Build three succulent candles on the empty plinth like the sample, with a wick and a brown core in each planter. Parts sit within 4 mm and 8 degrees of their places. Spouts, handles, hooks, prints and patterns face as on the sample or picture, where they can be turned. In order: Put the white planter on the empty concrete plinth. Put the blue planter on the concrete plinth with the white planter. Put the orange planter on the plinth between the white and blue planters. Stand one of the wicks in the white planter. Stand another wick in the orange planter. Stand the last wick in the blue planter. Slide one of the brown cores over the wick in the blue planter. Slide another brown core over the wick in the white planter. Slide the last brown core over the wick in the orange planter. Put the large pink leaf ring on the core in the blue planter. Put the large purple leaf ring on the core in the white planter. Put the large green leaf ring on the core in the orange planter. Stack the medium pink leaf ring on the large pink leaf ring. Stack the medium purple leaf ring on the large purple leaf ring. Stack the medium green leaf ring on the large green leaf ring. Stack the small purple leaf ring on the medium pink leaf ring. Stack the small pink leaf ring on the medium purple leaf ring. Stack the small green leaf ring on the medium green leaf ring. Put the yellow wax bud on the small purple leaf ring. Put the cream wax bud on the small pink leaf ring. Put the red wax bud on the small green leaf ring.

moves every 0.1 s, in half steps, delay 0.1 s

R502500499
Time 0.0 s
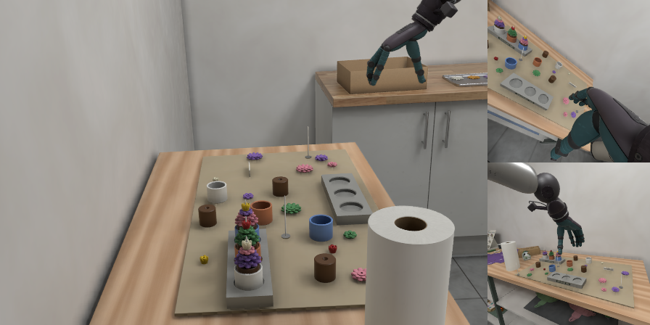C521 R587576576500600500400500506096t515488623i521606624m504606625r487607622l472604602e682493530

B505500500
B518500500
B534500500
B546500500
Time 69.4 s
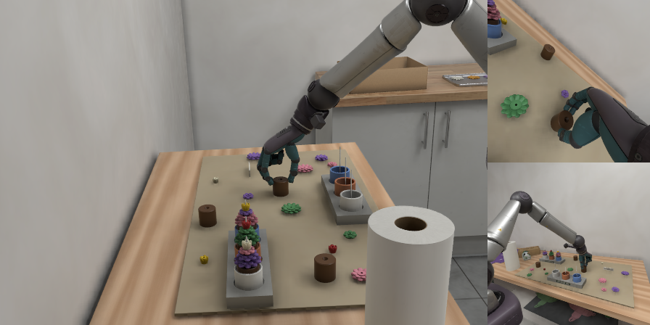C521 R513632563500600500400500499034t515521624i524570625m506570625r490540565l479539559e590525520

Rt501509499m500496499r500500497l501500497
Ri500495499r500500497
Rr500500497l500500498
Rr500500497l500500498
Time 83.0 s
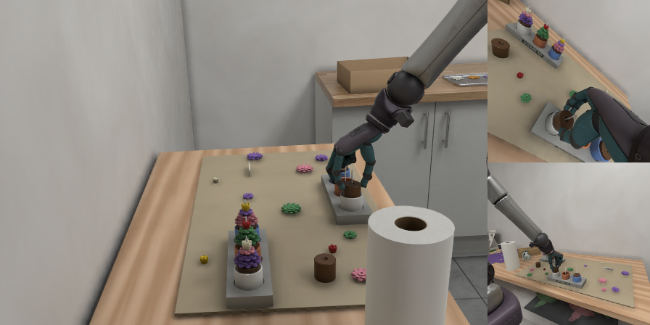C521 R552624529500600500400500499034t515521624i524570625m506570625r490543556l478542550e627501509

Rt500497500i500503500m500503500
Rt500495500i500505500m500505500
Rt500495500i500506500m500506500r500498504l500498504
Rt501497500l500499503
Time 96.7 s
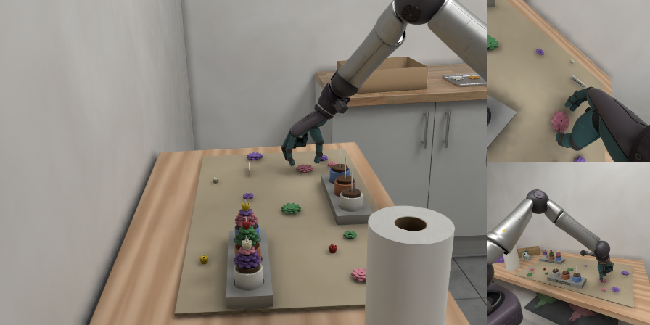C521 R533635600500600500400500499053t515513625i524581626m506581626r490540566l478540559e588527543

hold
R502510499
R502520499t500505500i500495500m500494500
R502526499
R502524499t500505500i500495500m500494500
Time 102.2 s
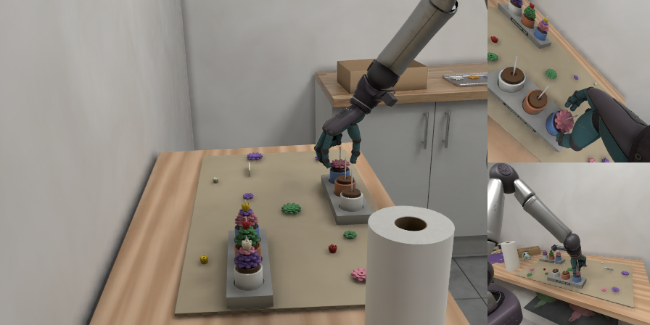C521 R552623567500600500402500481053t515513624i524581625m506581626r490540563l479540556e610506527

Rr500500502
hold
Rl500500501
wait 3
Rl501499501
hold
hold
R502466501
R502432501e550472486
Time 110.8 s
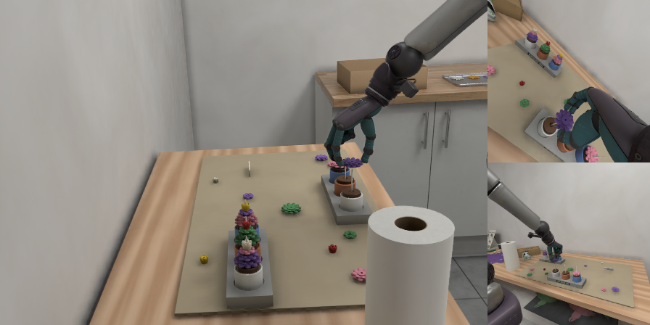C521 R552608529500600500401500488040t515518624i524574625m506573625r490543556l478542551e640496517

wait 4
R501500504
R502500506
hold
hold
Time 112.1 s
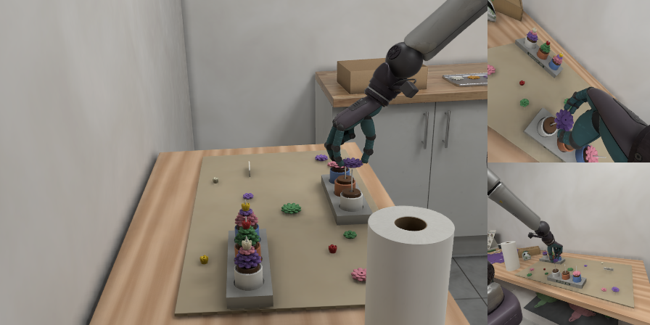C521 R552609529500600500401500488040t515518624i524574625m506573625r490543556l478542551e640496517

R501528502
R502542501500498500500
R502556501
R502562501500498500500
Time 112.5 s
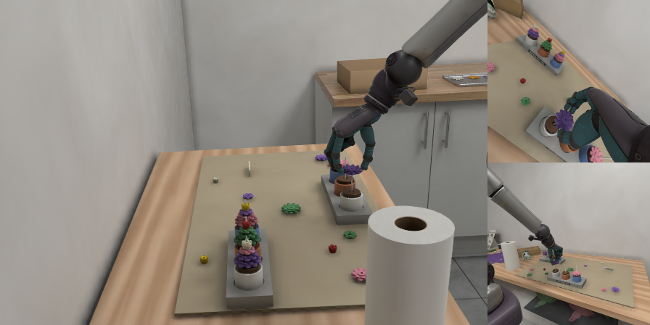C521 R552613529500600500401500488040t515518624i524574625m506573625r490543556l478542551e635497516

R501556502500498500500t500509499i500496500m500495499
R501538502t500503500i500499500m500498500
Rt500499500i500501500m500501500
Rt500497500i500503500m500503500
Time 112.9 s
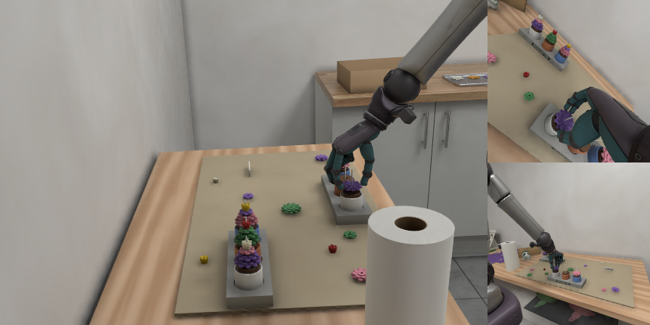C521 R552623529500600500401500487041t515518625i524574626m506574626r490543556l478542551e626501513

Rt500495500i500505500m500505500
Rt500495500i500506500m500507500r500498504l501498502
R502498501t500498500i500504500m500504500r500499503l501497503
Rr500498507l501498506
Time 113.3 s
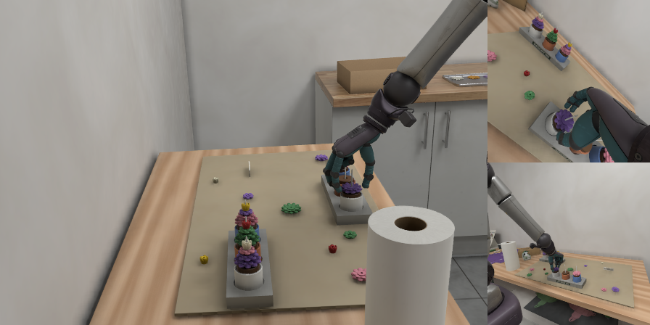C521 R552624529500600500401500487051t515513625i524579626m506579626r490543557l478541551e625501513

Rr500500504l500499505
Rr500500504
Rr500500502l500500502
Rr500500502l500500502
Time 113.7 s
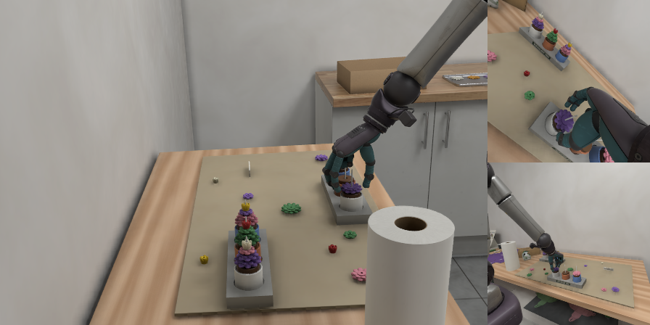C521 R552623529500600500401500487053t515513625i524581626m506581626r490541563l479539558e625501513

hold
Rr500499501
Rr500499501
R502484501t500499500m500501500
R502458501
R501426502e569472522
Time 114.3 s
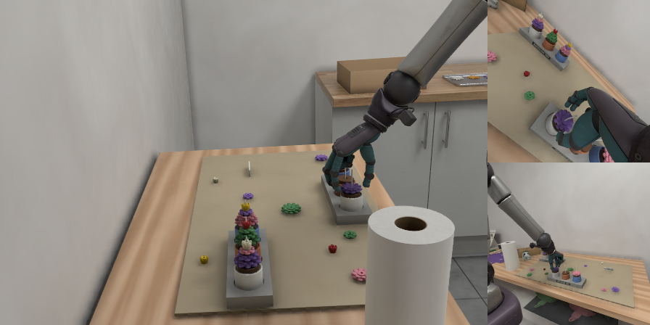C521 R552622529500600500401500487053t515513625i524581626m506581626r490540566l478539559e626501513

R501400502e589472521
R487400506
R468420511500504500500
R439452521499508498500
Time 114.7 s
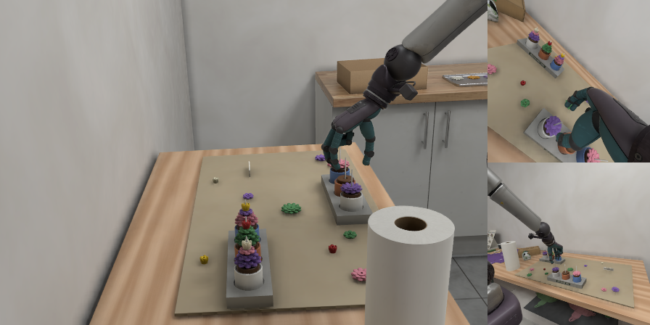C521 R551608529499600500401499486054t515512625i524581626m506582626r490540566l478539559e638496517

R414480526501510498500
R402514527502512499500
R408552526500510500500e385548466
R421582522500508500500e381556481
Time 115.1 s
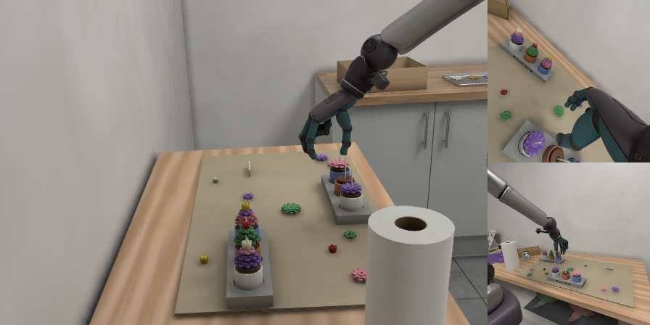C521 R537605533501600501400501492054t515512625i524581626m506582626r490540566l478539559e631499511

R431602521498508501500e380560494
R437610520499508502500e387564503
R443610518499508502500
R450598516501506502500
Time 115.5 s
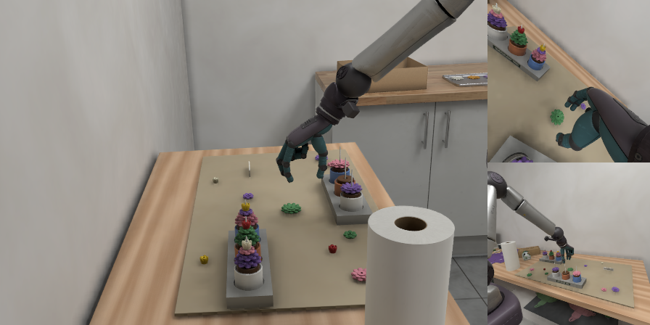C521 R525621536501600500400501496054t515512625i524581626m506582626r490540566l478539559e612509509

R464576512
R477550508
R489528505
R495514504
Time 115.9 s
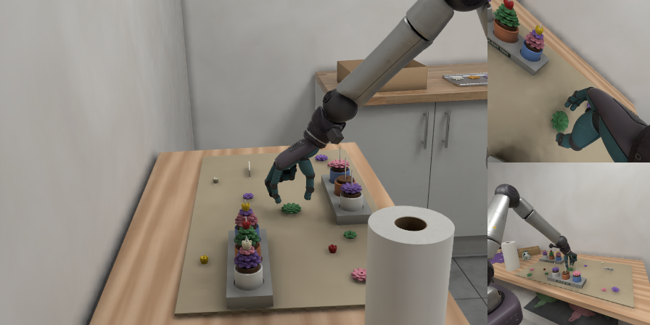C521 R519633538500600500400500498054t515512625i524581626m506582626r490540566l478539559e599518510

R499506502500502500500
hold
hold
R502498501
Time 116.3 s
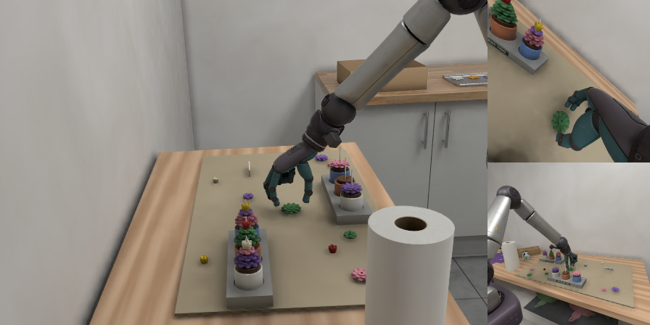C521 R518635538501600500400501499054t515512625i524581626m506582626r490540566l478539559e598519510

hold
R502500501t500505500i500495500m500494500
R502516501
R502532501t500505500i500495500m500494500
R502530501t500504500i500494500m500494500
R502518501t500504500i500494500m500494500
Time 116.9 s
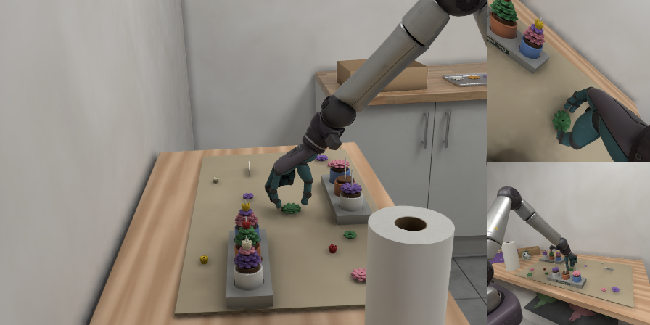C521 R518637538501600500400501499044t515517625i524576626m506576626r490540566l478539559e597520510

Rt500501500i500499500m500499500
R503504503t500506499i499498499m500498499
Rt501510498i499496499m500496498r500500497l501501498
Rt501512498i499494499m500494498
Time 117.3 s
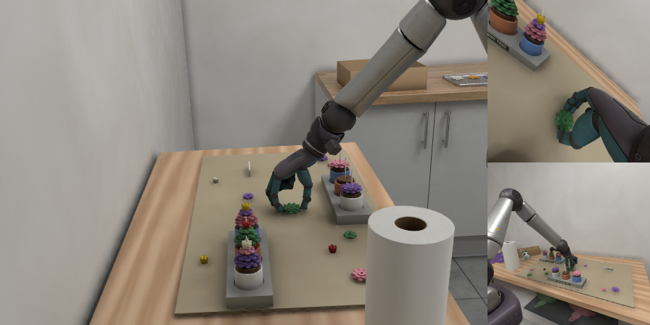C521 R518639538500600500400500499042t515517625i524574626m506574626r490540566l478539559e595521510

Rr500500497l501501497
Rt500512498i499494499r500500497
Rl500500498
Rr500500497l500500498
hold
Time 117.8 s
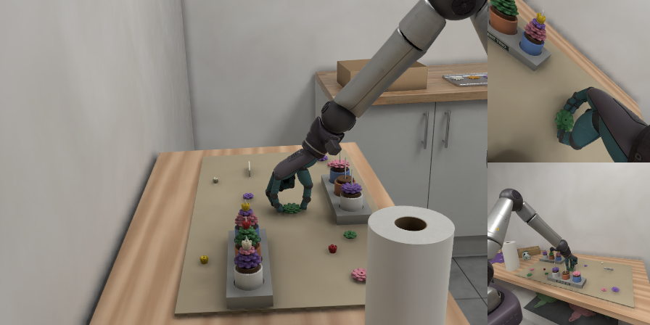C521 R518639538500600500400500499040t515518624i524573625m506573625r490540560l479540555e595522510

Rr500501497l500501498
R505490503
R509468504498498501500r499501498l500501498
R525440508
R546414514499496502500
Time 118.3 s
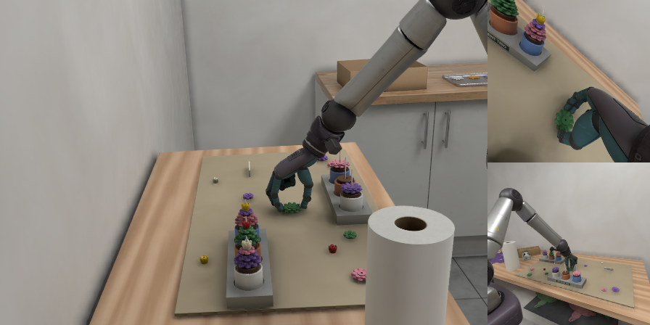C521 R519638538501600500400501499040t515518624i524573625m506573625r490541558l479541553e596521510

R564400520500494500500r500501499l500501498
R575394523500492500500e597428512
R580394525500492500500
R584396526500492500500
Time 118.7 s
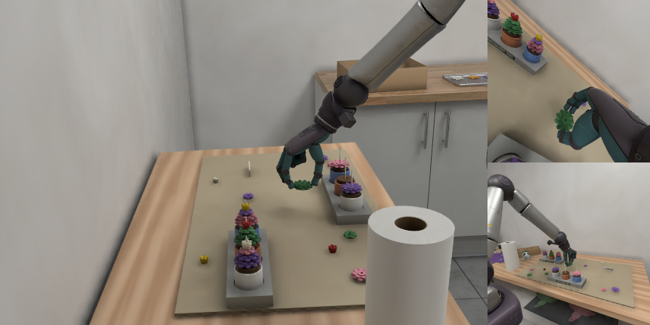C521 R527623540500600500400500496040t515518624i524573625m506573625r490542556l478542551e609510513

R591412529499492498500
R600438532499490498500
R596468531499492498500
R577494524499492498500
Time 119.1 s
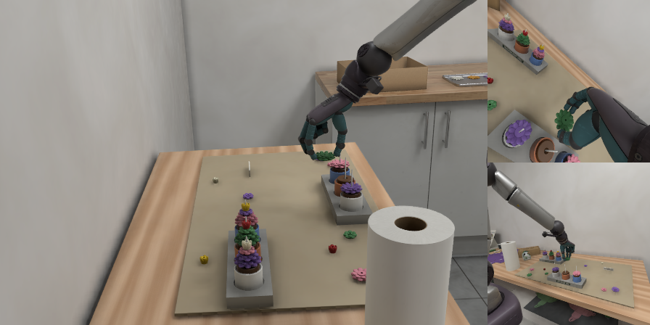C521 R541608545499600500400500491040t515518624i524573625m506573625r490542556l478542551e627500517

R552506517
R531510508
R516506506
hold
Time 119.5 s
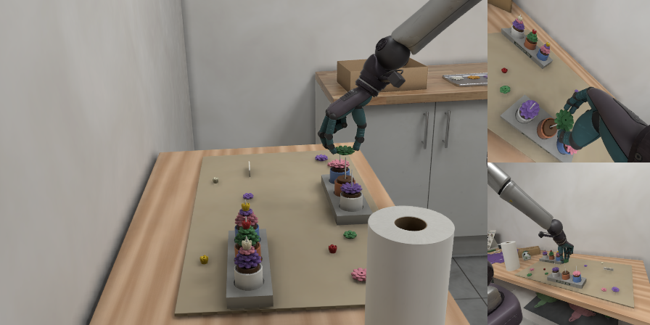C521 R551608548500600500401500488040t515518624i524573625m506573625r490542556l478542551e634497522

hold
R502500501
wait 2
R502508499
R500518500
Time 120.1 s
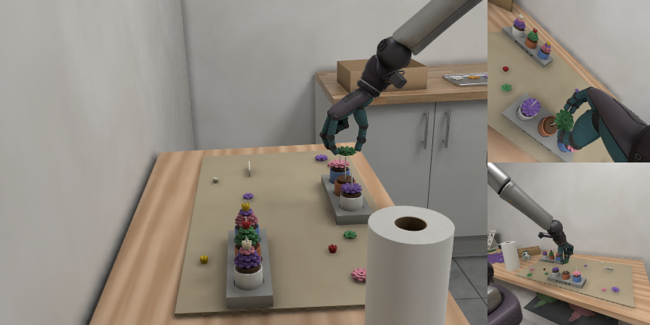C521 R552608548500600500401500488040t515518624i524573625m506573625r490542556l478542551e634497522

R500524500e475508492
R500530500e471510492
R502542501e459514493
R502556501501500502500e446518494
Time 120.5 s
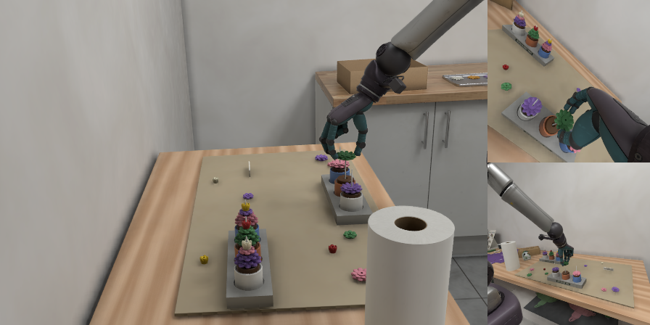C521 R551612548501600500401501488040t515518624i524573625m506573625r490542556l478542551e631498521

R502562501
R502558501t500509499i500495499m500496499r500501500
R502538501t500503500i500498500m500498500
Rt500499500i500501500m500501500r500499500
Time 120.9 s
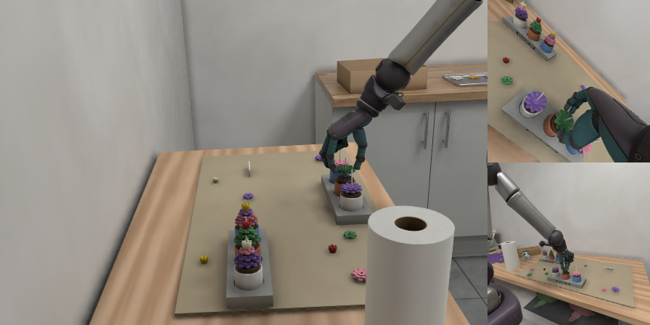C521 R551621548500600500401500488040t515518624i524573625m506573625r490542556l478542551e622501520

Rt500497500i500504500m500503500r500499500
Rt500495500i500506500m500505500
Rt500495500i500507500m500507500r500499504l500498503
Rt500498500i500504500m500505500l501497504
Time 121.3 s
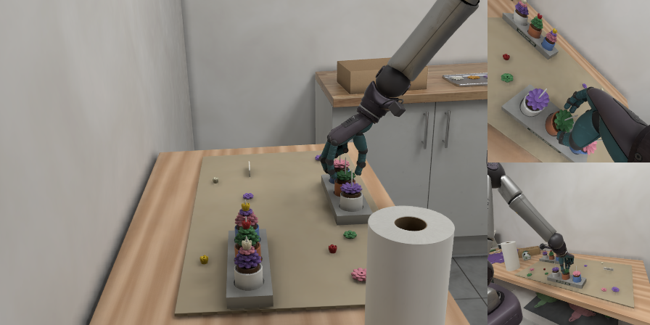C521 R552623548500600500401500488047t515515624i524577625m507576625r490542556l478542551e620502520

Rr500499507l500499504
Rl500499502
Rr500500504l500500502
hold
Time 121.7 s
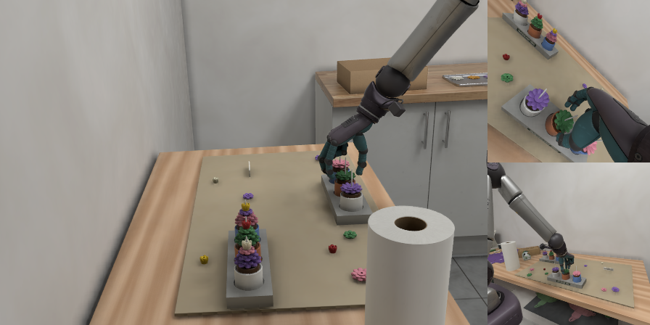C521 R551623548500600500401500488053t515512624i524581625m507581625r490540563l478540555e619502520

Rr500500502l501500502
hold
Rl500500502
Rl500500502
R502484501
R502456501
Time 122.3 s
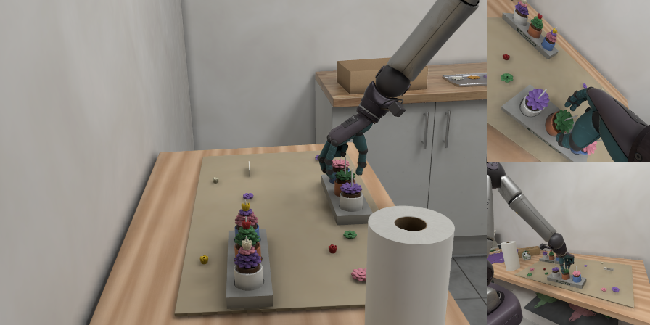C521 R551623548500600500401500488053t515512624i524581625m507581625r490540566l478539559e619502520

R502422501t500503500i500499500m500499500
R502396499t500507500i499497500m500497500r500500499l500500499
R501400483t500502500i500499500m500499500r500499500l500500501
R499422459500502500500t500505500i500496500m500496500r500500499l501500500
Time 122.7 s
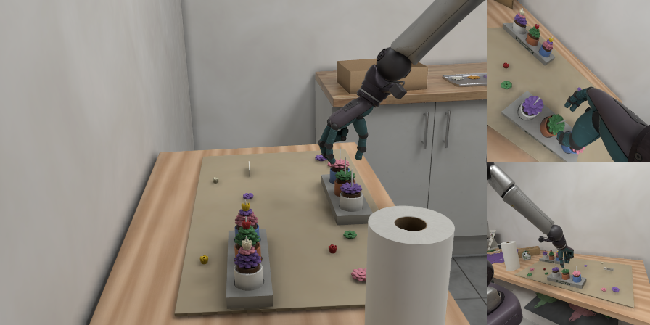C521 R551611548500600500401500488048t515517624i524579625m507580625r490540565l478539559e629498522

R496452426500504500500t500501500i500499500m500499500r500500501l501500501
R494476396t500506499i500497499m500497499r500500499l500500499
R492494376500504500500t500498500i500499500m500499500r500500501l500500501e528500467
R492508367500506500500
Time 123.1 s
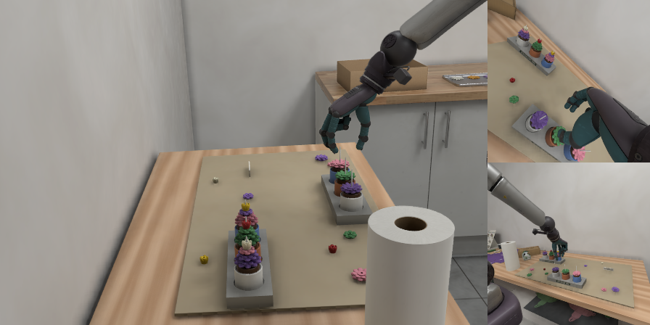C521 R551603535500600500401500489041t515520624i524576625m506577625r490540565l479539559e641495522

R492522367i500501500
R491538370498506501500
R492552374498506501500
R492560376
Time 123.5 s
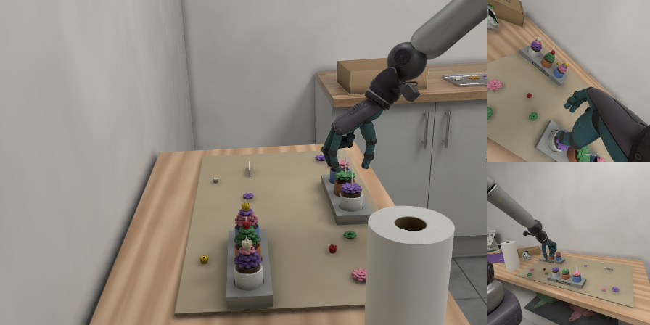C521 R549607514500600500400500492045t515517624i524577625m507577625r490540566l479539560e642496513

R493562377500506500500
R493562377
R495564377500504500500
R493564379499504502500e498570380
